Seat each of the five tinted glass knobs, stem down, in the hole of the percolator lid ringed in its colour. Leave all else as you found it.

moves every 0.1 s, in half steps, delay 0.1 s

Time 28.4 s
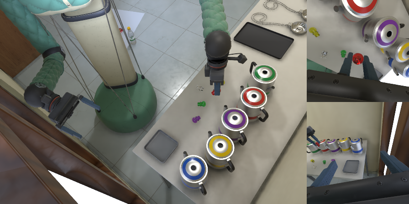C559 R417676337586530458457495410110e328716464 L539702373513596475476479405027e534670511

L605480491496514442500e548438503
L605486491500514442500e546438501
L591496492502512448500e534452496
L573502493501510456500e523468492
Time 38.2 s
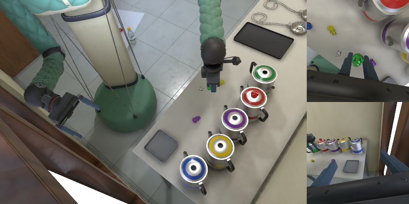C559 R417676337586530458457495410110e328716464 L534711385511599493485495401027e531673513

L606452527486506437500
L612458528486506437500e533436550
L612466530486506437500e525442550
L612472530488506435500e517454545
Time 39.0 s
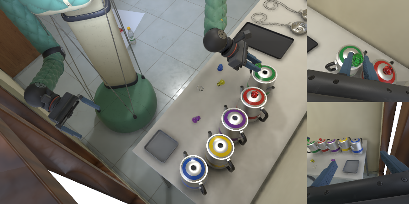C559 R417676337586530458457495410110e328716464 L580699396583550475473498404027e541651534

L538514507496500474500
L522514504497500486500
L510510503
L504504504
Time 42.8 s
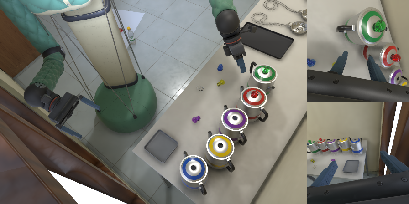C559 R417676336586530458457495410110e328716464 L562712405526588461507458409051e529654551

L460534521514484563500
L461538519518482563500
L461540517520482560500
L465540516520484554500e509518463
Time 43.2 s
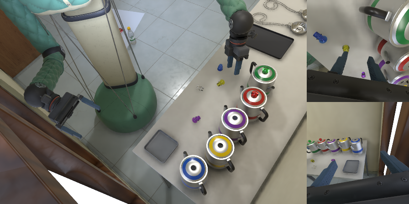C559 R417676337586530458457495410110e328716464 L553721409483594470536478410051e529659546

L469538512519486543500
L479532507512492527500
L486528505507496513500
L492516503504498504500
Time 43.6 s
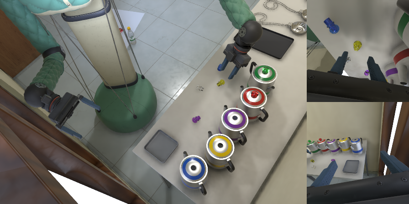C559 R417676336586530458457495410110e328716464 L548729411461589478547499412051e529662541

hold
hold
hold
L494520500
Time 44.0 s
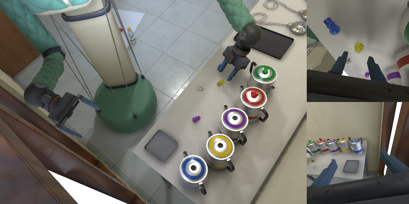C559 R417676337586530458457495410110e328716464 L548731411460589479548501412051e529662541

L488544497498500500496
L486554495
L488544495
L490530497
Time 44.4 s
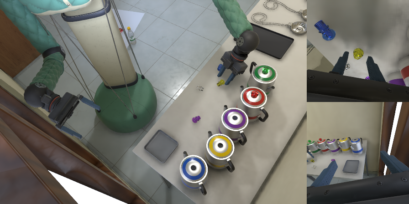C559 R417676336586530458457495410110e328716464 L546741410460589478548500412047e527666539

L494516500
L496504500
hold
L498496502
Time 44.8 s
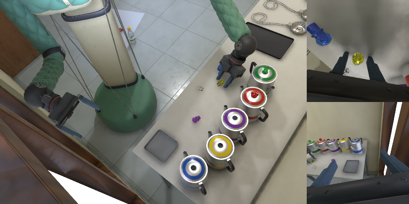C559 R417676337586530458457495410110e328716464 L545743409460589478548500412047e526667538

L498496502500500498460
L498496502500500500460
L498496502500500500460
L500496502500500500462
hold
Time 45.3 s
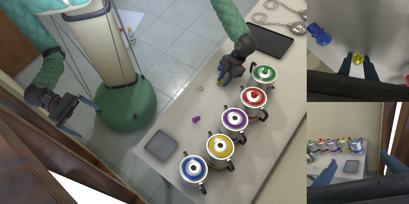C559 R417676336586530458457495410110e328716464 L545743410460589478548500412027e526667538

hold
L498486502
L498466502
L500442502
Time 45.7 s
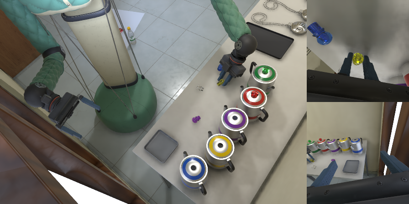C559 R417676336586530458457495410110e328716464 L545742410460589478548500412027e526667538

L502420504
L500428504
L500460502
L498488502
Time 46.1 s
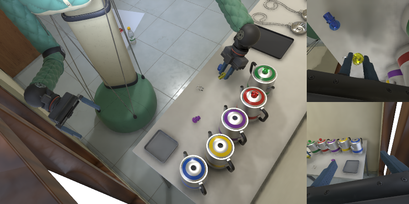C559 R417676337586530458457495410110e328716464 L546728410460589478548500412027e529662541

hold
hold
L498476498492504495500
L495452490484510493500
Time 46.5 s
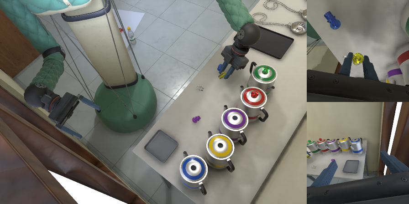C559 R417676336586530458457495410110e328716464 L546727409461589477547498412027e529662542

L490434471475518486500
L486428449467522480500
L479432426464526473500
L474440410460528467500
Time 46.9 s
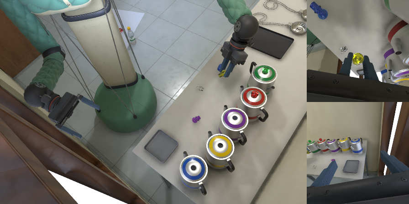C559 R417676337586530458457495410110e328716464 L544715402467588466534478409027e529662543

L475450402463526461500e511510459
L475458402465524459500e515508453
L475462400469524456500
L473468400471522452500
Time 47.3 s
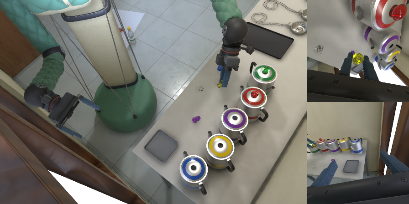C559 R417676336586530458457495410110e328716464 L539705378485584447502447415027e532664533

L473470398476520448500
L473476398482518445500
L477478398486516443500
L477482400490516441500
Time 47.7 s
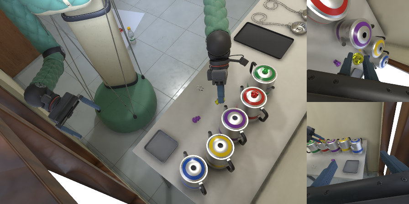C559 R417676337586530458457495410110e328716464 L534701359506578438472441424027e534666521

L479486402496514440500
L481488404502512438500
L482492407508512436500
L482496413512510437500
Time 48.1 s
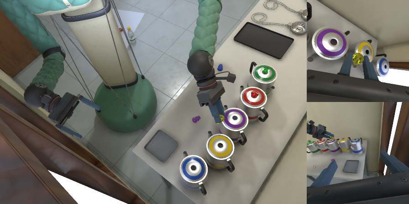C559 R417676336585530458457495410110e328716464 L531699338531569435443460429027e535670501

L487502425514508443500
L492506441515506453500e484510409
L497510460514504465500e489504431
L500510474510502477500
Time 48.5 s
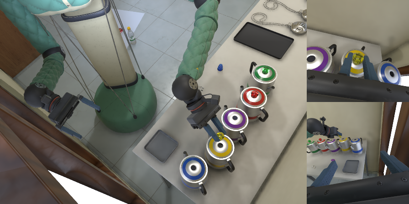C559 R417676336586530458457496410110e328716465 L529701322554560441429495430027e532673477

L501510486505500488500
L501508492502500496500
L500504498
hold
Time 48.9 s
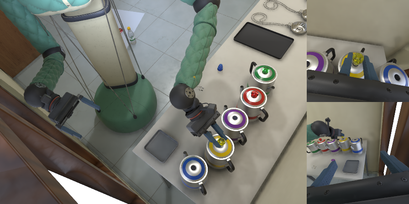C559 R417676337586530458457495410110e328716465 L530703320557558442428500430027e531674474

L498496502
hold
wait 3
L500496504
hold
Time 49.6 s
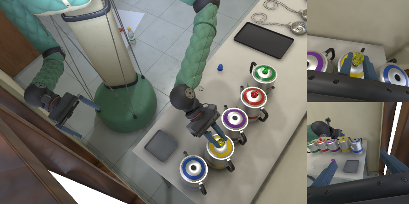C559 R417676336586530458457495410110e328716465 L530703320557558442428500430027e531674474

hold
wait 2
L496500502
L496504502
L498508502
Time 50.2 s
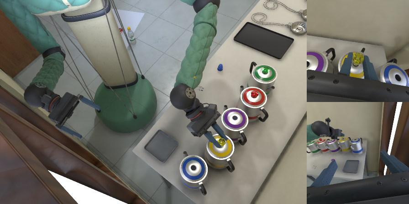C559 R417676336586530458457495410110e328716465 L530704320557558442428500430027e531675474

L500508502
L498508502
L498506502
L498506502
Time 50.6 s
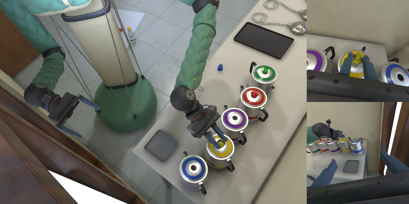C559 R417676336586530458457495410110e328716465 L530706320557558442428500430027e530676474

L498508502
L498508502
L498504502
hold
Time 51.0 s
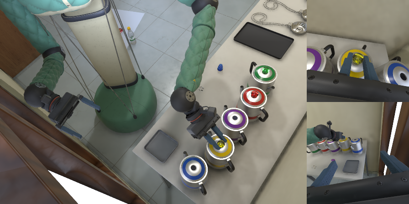C559 R417676336586530458457495410110e328716465 L530708320557558442428500430027e529676474

hold
L498498502500500500512
hold
hold
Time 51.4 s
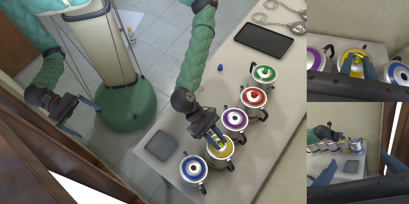C559 R417676337586530458457495410110e328716465 L530709320557558442428500430039e529676474

hold
L493486508500500500512
L483470519
L474460532511502491500e516482497
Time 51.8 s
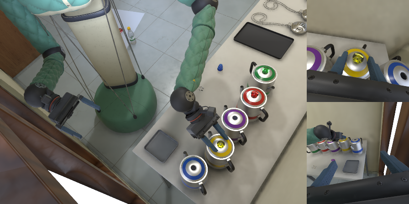C559 R417676336586530458457495410110e328716465 L529707321557559442428500430051e530676475

L469464540528506478500
L469474542542512467500
L469486542555514464500
L469496542560514466500
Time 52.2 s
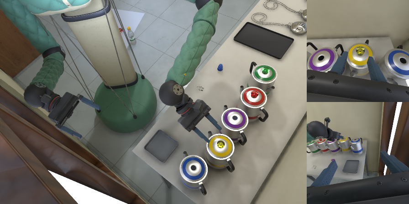C559 R417676337586530458457495410110e328716465 L523702329565561454427532440051e535670471

L471502542562516468500
L473508542564516472500
L473512542568516477500e501482450
L473516538567518483500
